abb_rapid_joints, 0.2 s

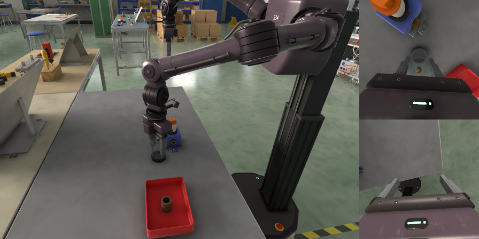R joints -56 143 55 83 -81 28 130, 553 -268 1125, 0 0 -100, 0 -100 0, 110. L joints 91 36 -114 66 -68 10 -18, 580 295 914, 0 0 -100, -65 76 0, 50. Torso joints 804. Camera 523 923 1400, -3 -86 -51, -100 2 2
T_ROB_R: MoveAbsJ [-56.2,142.9,55.4,83.0,-80.6,27.5,130.1], vmax, fine, tool0;
T_ROB_R: g_MoveTo 110.0;
T_ROB_L: MoveAbsJ [90.7,36.4,-114.2,65.7,-68.2,10.2,-18.3], vmax, fine, tool0;
T_ROB_L: g_MoveTo 50.3;
Set_torso [804.2];

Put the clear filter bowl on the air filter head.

T_ROB_R: MoveAbsJ [-56.2,142.8,55.4,83.1,-80.6,27.5,130.1], vmax, fine, tool0;
T_ROB_L: MoveAbsJ [91.4,36.9,-113.6,66.5,-69.3,10.1,-16.8], vmax, fine, tool0;
T_ROB_L: g_MoveTo 40.4;
